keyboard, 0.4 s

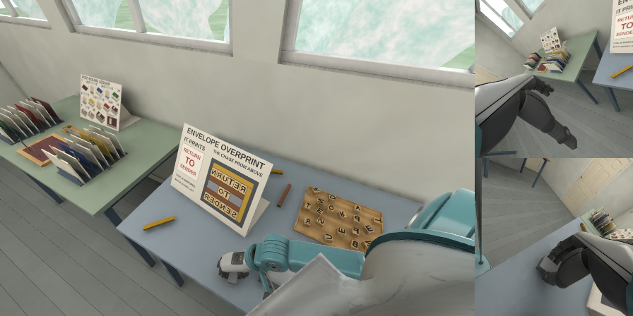R -13 678 195, 0 100 0, -97 0 23, 23, tips 15 27 124, 24 65 125, 6 66 125. L -468 318 74, 0 100 0, 54 0 -84, 96, tips 15 12 123, 21 -106 124, 4 -106 125. Base. Head -33 43. Camera 698, 0 68 74, 100 0 0

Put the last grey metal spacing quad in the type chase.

R> r24 x15
